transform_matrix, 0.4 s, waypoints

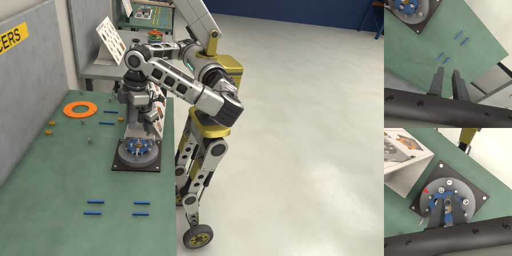R 326 137 139, -16 -11 -98, -57 82 0, 14. L 431 383 352, 12 3 -99, -24 97 0, 18. Base. Camera 511 1076 824, -32 -76 -56, -94 31 12
right matrix: -0.805 -0.570 -0.164 0.326 -0.558 0.822 -0.115 0.137 0.200 -0.001 -0.980 0.139; gripper: 0.014
left matrix: -0.964 -0.239 0.117 0.431 -0.237 0.971 0.030 0.383 -0.121 0.002 -0.993 0.352; gripper: 0.018
base: 0.000 0.000 0.000

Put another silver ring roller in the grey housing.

right matrix: -0.795 -0.584 -0.162 0.311 -0.574 0.812 -0.109 0.151 0.195 0.006 -0.981 0.107; gripper: 0.000
left matrix: -0.964 -0.239 0.117 0.431 -0.237 0.971 0.030 0.383 -0.121 0.001 -0.993 0.352
